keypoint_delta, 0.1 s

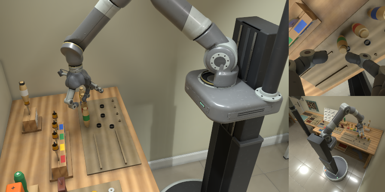R -292 714 1059, -1 100 1, 47 0 88, 33, tips 0 -30 158, 30 125 157, 0 27 161, -30 124 157. Base. Camera 1721, 1 54 84, 100 -1 0

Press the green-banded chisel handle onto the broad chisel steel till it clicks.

R514514512503500499503500499t500500500i500500500m500499500r500499500 B500500500
